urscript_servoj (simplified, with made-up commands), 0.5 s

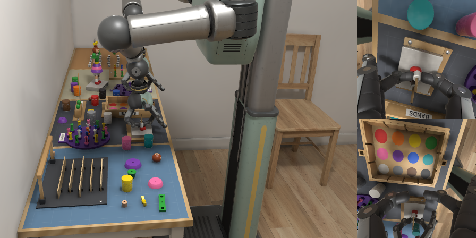R joints 100 38 -120 137 -68 -12 -6, 335 -172 112, 0 0 -100, -98 -18 0, 23, tips 0 -21 129, 23 101 131, 0 19 130, -23 101 131. L joints 85 8 -115 113 -67 -11 23, 328 2 38, -7 0 -100, 98 17 -7, 9, tips 0 15 128, 23 -84 143, 0 -11 130, -23 -78 145. Torso joints 785. Base. Camera 421 1310 723, -16 -88 -44, -99 15 5
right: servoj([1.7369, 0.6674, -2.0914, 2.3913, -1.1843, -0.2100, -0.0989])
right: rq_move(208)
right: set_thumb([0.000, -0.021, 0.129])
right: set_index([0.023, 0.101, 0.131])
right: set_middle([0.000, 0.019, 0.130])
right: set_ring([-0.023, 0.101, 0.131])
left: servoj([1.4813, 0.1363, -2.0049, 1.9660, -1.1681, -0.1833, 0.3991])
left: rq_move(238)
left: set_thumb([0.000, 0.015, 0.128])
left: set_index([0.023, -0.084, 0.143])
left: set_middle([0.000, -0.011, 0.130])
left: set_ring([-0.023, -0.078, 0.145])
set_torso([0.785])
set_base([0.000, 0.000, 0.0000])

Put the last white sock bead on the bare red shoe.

right: set_thumb([0.000, -0.021, 0.128])
right: set_index([0.023, 0.104, 0.128])
right: set_ring([-0.023, 0.103, 0.129])
left: servoj([1.4817, 0.1377, -2.0044, 1.9670, -1.1680, -0.1829, 0.3989])
left: rq_move(234)
left: set_thumb([0.000, 0.016, 0.128])
left: set_index([0.023, -0.086, 0.142])
left: set_middle([0.000, -0.012, 0.130])
set_base([0.000, 0.000, 0.0004])
